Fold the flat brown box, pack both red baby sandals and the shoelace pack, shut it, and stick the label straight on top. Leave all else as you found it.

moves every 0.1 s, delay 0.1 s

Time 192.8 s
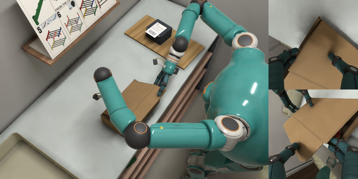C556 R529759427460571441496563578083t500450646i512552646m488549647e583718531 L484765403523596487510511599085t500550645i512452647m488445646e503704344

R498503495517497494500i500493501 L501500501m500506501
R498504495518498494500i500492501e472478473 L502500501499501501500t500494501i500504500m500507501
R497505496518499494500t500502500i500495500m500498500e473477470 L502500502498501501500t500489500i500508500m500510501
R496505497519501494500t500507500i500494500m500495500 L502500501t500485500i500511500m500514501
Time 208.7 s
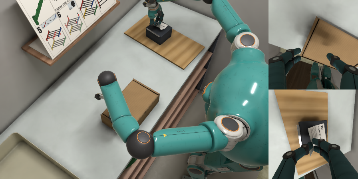C556 R535762550523594525564466569000t500492645i512503646m488506645e596704535 L484763399516599496526499597069t500545645i512460647m488459646e506702335

R508483508500500501500 L496504498513512502500t500495500i500505500m500505500
R508481509498500502500i500493497m500494497 L496503498513512502500t500495500i500505500m500505500
R507478508496500504500 L496503497513511502500t500495500i500505500m500505500
R506474507493500507500 L497504497513511502500t500495500i500505500m500505500
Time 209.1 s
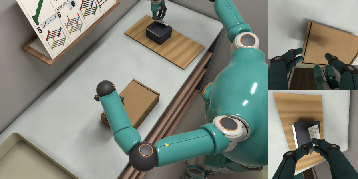C556 R538754554521595523565469570000t500492645i512503646m488506645e600702536 L482764399514598513543482588058t500540645i512465647m488465646e508705326

R505471506491500509500 L497504498512510501500t500495500i500505500m500505500
R503469502489501510500 L498503499508508501500t500495500i500505500m500505500
R501471496488504510500 L498502499505505501500t500495500i500505500m500505500
R498480485489511508500 L499501500503502500500t500495500i500505500m500505500
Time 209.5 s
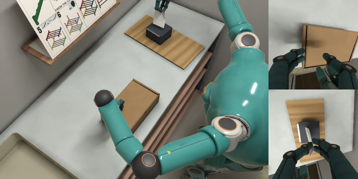C556 R539741555508599508569488572000t500492645i512503646m488506645e606698538 L481766398515596526555471578047t500534645i512471647m488470647e510707319

R495489473491517505500 L500500500t500495500i500505500m500505500
R493497464492522503500 Lt500495500i500505500m500505500
R493501459492525502500e504497500 Lt500495500i500505500m500505500
R493503457491526502500e505497500 Lt500495500i500505500m500505500
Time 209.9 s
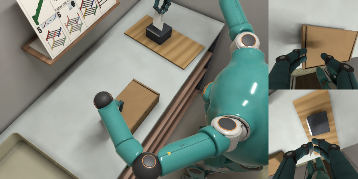C556 R537738542500600494586503551000t500492645i512503646m488506645e609697538 L481766398515595527555469577035t500528646i512476647m488476647e510708318

R493502457491526502500t500511495 Lt500495500i500505500m500505500
R493503457492527501500t500512494i500492496m500492497 Lt500495500i500505500m500505500
R492502457492527501500t500511495i500493497m500493498 Lt500495500i500505500m500505500
R492503457491526501500t500510495m500494497 Lt500495500i500505500m500505500
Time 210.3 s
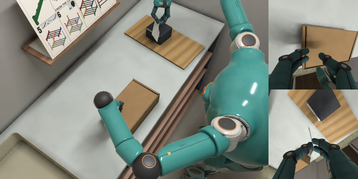C556 R534738523493599484599509513000t500492645i512503646m488506645e611696538 L481766398515595527555469577024t500522645i512482647m488482647e510708318

R493503457491526501500t500511494m500492496 Lt500495500i500505500m500505500
R493503458490526499500t500510495i500494497m500493497 Lt500495500i500505500m500505500
R493503458489526498500t500511495i500493497e495497498 Lt500495500i500505500m500505500
R492503458488525496500t500510495e493495497 Lt500495500i500506500m500505500
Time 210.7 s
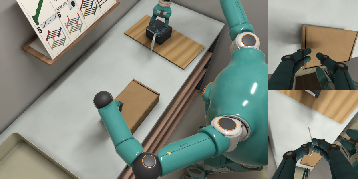C556 R530740504485596475596508473000t500492645i512503646m488506645e610696538 L481766398515595527555469577012t500517645i512487647m488487647e510708318

R492503457488524495500i500494497m500494497e489498497 Lt500495500i500506500m500505500
R492503457487524495500e489499497 Lt500495500i500506500m500505500
R492503457487524495500e489500497 Lt500495500m500505500
R493503458487524495500t500511495i500493497m500493497 Lt500495500m500504500
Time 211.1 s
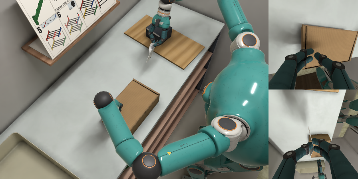C556 R527741485480592465580494440000t500492645i512503646m488506645e606695537 L481766398515595527555469577000t500511645i512494647m488493647e510708318

R493503458487524495500t500510495i500494497 Lt500495500
R493502458487524495500 Lt500493497i500506497m500506497
R492503458487524494500 Lt500485492i500513494m500513494
R490504460486524494500 Lt500479487i500518490m500518490
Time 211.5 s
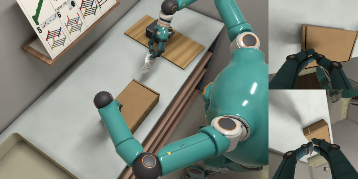C556 R523742466473586457553476419000t500492645i512504646m488506645e601695535 L481766398515595527555469577000t500505645i512496646m488496646e510708318

R488505462486523493500 Lt500482489i500515492m500515492
R485506466485521491500i500493497e479498490 Lt500489494i500509496m500509496
R482507468484520490500i500494498 Lt500496498i500504498m500504498
R479508470483520490500i500493497 Lt500502501i500499501m500499501
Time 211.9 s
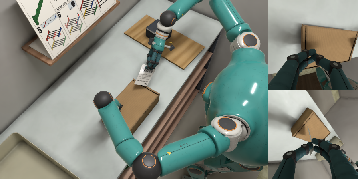C556 R517744450467580450521454414000t500492645i512504646m488506645e592694531 L481766398515595527555469577000t500503643i512499645m488499645e510708318

R479509471483520490500 Li500499500
R479509472484520490500 Lm500499500
R480509473484519491500t500511495m500492497
R484506477487516492500t500510495m500493497
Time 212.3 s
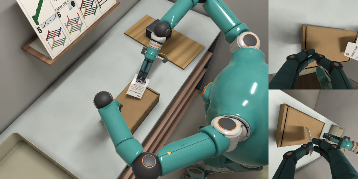C556 R508748437462572442488434426000t500492645i512504646m488506645e582696526 L481766398515595527555469577000t500505644i512497646m488497646e510708318

R488505483490512494500t500511495m500492497
R491504484491509495500t500510495m500493497e490483485 Lm500501500e500500499
R491504485492509495500e492464476
R491502489494508496500e493464474
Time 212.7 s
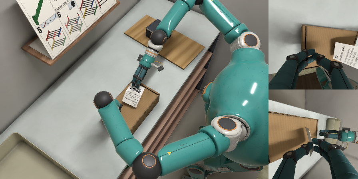C556 R503750429458566438469425441000t500492645i512504646m488506645e576694520 L481766399515595527555469577000t500505644i512497646m488497646e510708318

R493502493496506498500e496475481
R496502498498504499500e498488490
Re500496497
Ri500494498
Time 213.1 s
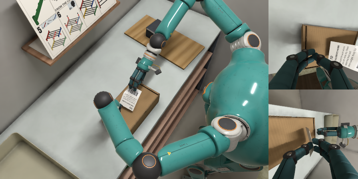C556 R500751426455564438462423448000t500492645i512504646m488506645e573683512 L481766398515595527555469577000t500505644i512497646m488497646e510708318

hold
hold
R500501500499501499500
R499502499498502498500
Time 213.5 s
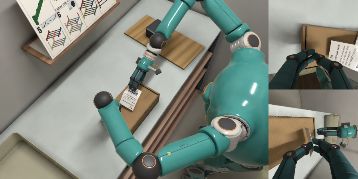C556 R500751426455564438462423448000t500492645i512504646m488506645e573683512 L481766398515595527555469577000t500505644i512497646m488497646e510708318

R499505498497504496500 L501500501i500501500
R498506497497504496500
R496507495498503497500
R495509495 L500500501
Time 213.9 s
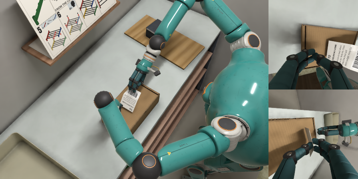C556 R499753425455564438456423453000t500492645i512504646m488506645e572682510 L481766399515595527555469577000t500505644i512497646m488497646e510708318

R496510495 L501501502
R498510497e494498491 L503501504
R501511501 L506501508
R503512505 L508501511
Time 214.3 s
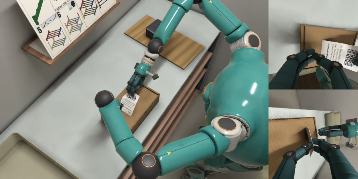C556 R498757423455564438455424454000t500492645i512504646m488506645e569682506 L482766400515595527556469577000t500505644i512497646m488497646e510708318

R504513506 L509503513
R504511506 L509503514
R504510505 L509504513
R503510504 L509505513
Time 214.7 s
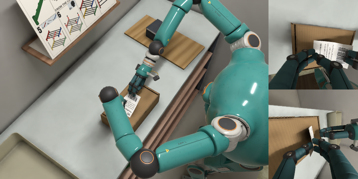C556 R500763426455564438455424454000t500492645i512504646m488506645e569683507 L486767406515595527555469577000t500505644i512497646m488497646e509708321

R502509504 L509506512499500500500m500501499
R502509503 L509507512
R502510504498500502500 L506509509500500501500
R503511504497500503500 L504512506e498501505
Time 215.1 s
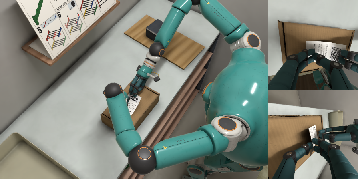C556 R501767427455564437455423454000t500492645i512504646m488506645e569685508 L490770411515595526556470577000t500505644i512497646m488497646e507709325

R503510504496501502500 L503513504
R502509503496500502500e501516511 L502511503
R501508503497500502500e501517511 L501509501499500500500
R501505502e501512508 L500506500i500501500m500502500
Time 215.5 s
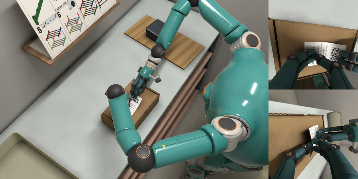C556 R502771429453558434458419458000t500492645i512504646m488506645e569690511 L491775412514595527556470577000t500506645i512498646m488497645e507711326

R500502501500500501500e501505504
Re500502501 L501505501
R500501500
hold
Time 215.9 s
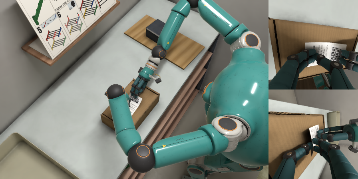C556 R502772429452557434459418459000t500492645i512504646m488506645e569694514 L491775412514596526556471578000t500506645i512499645m488499645e507710327

Rt500507497i500495498m500495498
Rt500503499i500498499m500498499 L501505500m500499500
R499499500t500499500i500501500m500501500 L501506500i500499500
R499498500t500498500i500502500m500502500 Lm500499501
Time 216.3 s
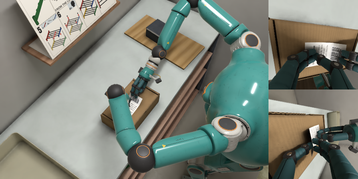C556 R502772429452557434459418459000t500492645i512504646m488506645e569694514 L491775412514596526556471578000t500506645i512499645m488499645e506711327

R499498500t500497500i500504500m500504500 Lt500499499i500498501m500499501
R500498500t500496500i500505500m500505500 Lt500489494i500506497m500506497
Rt500490500i500512500m500508501 Lt500479488i500514493m500514493
R500499501t500489500i500510500m500507501 Lt500474484i500518490m500518490
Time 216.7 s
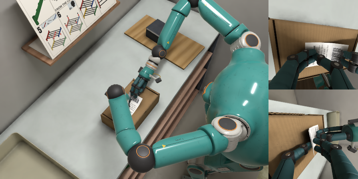C556 R502771429452557434459418459004t500488645i512508646m488510645e569693513 L491775412514596526556471578000t500505644i512500644m488500644e506711327

R501499501t500490500
R502499502t500494499
R503500504t500497499m500502500
R505500506t500499499
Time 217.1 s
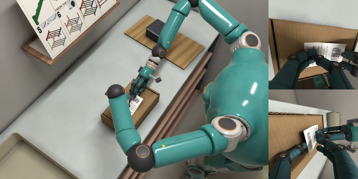C556 R502770429452557434459418459022t500477646i512517646m488516646e570693514 L491775413514595526556470577000t500503643i512501644m488501644e506711327

R506500508t500501499
R506500509t500502499
R506500509t500503499
R506500510t500504499 Lt500480487i500514492m500514492
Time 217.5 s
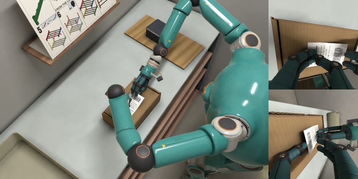C556 R504770431452557434459418459023t500477645i512517646m488517646e571693516 L491775413515595527556470577000t500503643i512501644m488501644e506711327

R506500510 Lt500486491i500509495m500510495
R506500510t500504499 Lt500492495i500505498m500505498
R506500510t500503500 Lt500498498i500499500m500499500
R504499507t500503500 Lt500488494i500507497m500507497
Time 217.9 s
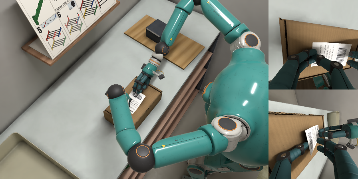C556 R506771434452557434459418459020t500480645i512517646m488517646e574694519 L491775413515595527556470577000t500505643i512501644m488501644e506711327

Lt500477486i500514492m500514492
Lt500475485i500516491m500516491
hold
hold
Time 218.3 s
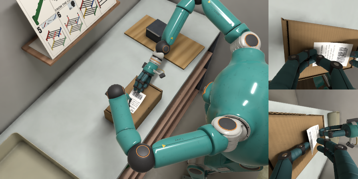C556 R507770436452557434459418459018t500482645i512517646m488517646e576694520 L492775413514595526556470577000t500503643i512502644m488502644e506711327

Li500516491m500516491
L499505498
Rt500499500 L499506498
L498508497
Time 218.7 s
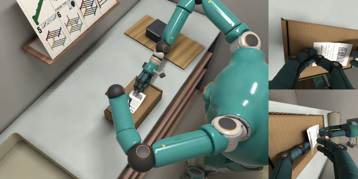C556 R507770436452557434459418459018t500482645i512517646m488517646e576693520 L492775413514595526556470577000t500503642i512502644m488502644e506711327

L498509497
R499501500501500498500 Li500515491m500515491
R499501499504500496500 Lt500479486
R498500499507500495500 Li500514491m500514491
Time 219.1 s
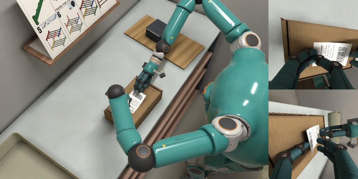C556 R507770436453559434458420458019t500481645i512517646m488517646e576693520 L492775413515595527556470577000t500503642i512502644m488502644e506711327

R498500499508500495500
R498501500508500495500 L498509497t500480486i500513491m500513491
R499501501507500494500
R500500501507500494500 Lt500481486m500512492
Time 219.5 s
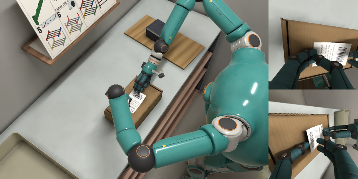C556 R507771436458569442452428449019t500481645i512517646m488517646e573683511 L492776413515595527556470577000t500503642i512502643m488502643e506711327

R500500501507500495500e497487485 Li500512492
R500500501506500496500
R500501502504500497500
R500500502503500497500 Lt500480488i500513493m500513493
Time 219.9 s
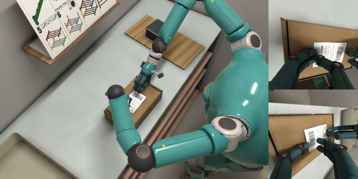C556 R508771437463577448447437443019t500481645i512517646m488517646e572677505 L491776413515595527556470577000t500504641i512502643m488502643e506711327

R501500502503500498500 Lt500479488
R500500501502500499500
Li500514492m500514492
Lt500478487
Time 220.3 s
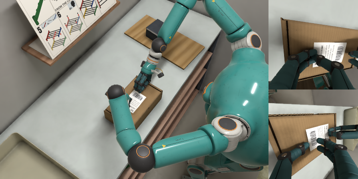C556 R509771437465580451446440441019t500481645i512517646m488517646e572675503 L491776413515595527556470577000t500504641i512502643m488502643e506711327

R499501500
hold
Lt500478488i500515492m500515492
hold
R499501500
Lt500478487
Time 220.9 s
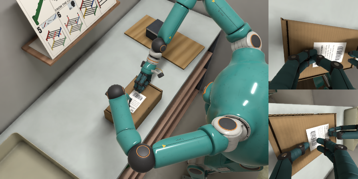C556 R509771437465580451446440441019t500481645i512517646m488517646e572675503 L491776413515595527556470577000t500503642i512502643m488502643e506711327

hold
R498501500
Lt500478486
R500500501 L498508497499500500500i500514491m500514491
R504496506501499500500 L499500498t500479486
R510491513502497501500 L500491499500501499500
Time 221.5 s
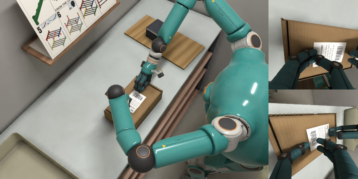C556 R509771438465580451446440441019t500481645i512517646m488517646e572675503 L491775413515595527556470577000t500503642i512502644m488502644e506711326

R518486519504493503500 L502486501t500485490i500509494m500509494
R525482523507489505500 L503487503t500491494i500505497m500505497
R528482525509486506500 L506492507t500497498i500500499m500500499
R528482526509486506500 L508497510t500503501i500496502m500496502
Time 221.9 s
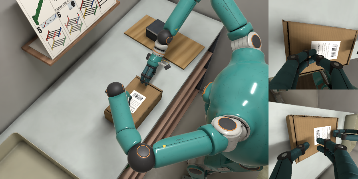C556 R517764447466582453457442430019t500481645i512517646m488517646e581671510 L492771413516595527556469577000t500503642i512500644m488500644e507710326

R526483524508487505500 L508502511499500501500t500504501i500495502m500495502
R524485522507488505500e535506525 L507505511t500504501
R517489516506491504500e526511522 L504509506499500501500i500496502m500496502
R510494511504494502500e516509514 L501512502
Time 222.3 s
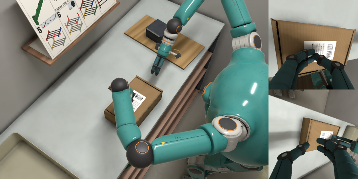C556 R528757457468584456477448418019t500481645i512517646m488517646e597670520 L495772418515595526557470577000t500507643i512496645m488496645e505710330

R505497504e507504506 L500513500t500496498i500503499m500503499
Re502501502 L499510499t500485492i500512494m500512494
R500501500 L500501499t500475485i500519489m500519489
L501493500t500479487i500516491m500516491
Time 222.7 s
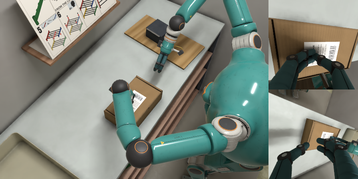C556 R530756458468585457480450416019t500481645i512517646m488517646e602672524 L495775418514596526557471577000t500505642i512499644m488499644e505711331

L501487502t500487493i500510495m500510495
L503488504499500500500t500495497i500505498m500505498
L507493510498500501500t500501500i500500501m500500501
L511497516498500502500t500505502i500496502m500496502
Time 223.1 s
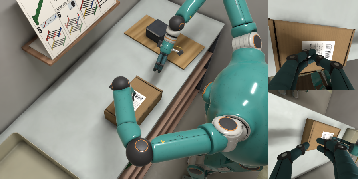C556 R530756459468585457480450416019t500481645i512517646m488517646e602672524 L496771419514596525557472577000t500503641i512499645m488499645e505709331

L513501518498500502500
L511504515498500502500
L506509509
L502512503t500497499i500503499m500503499
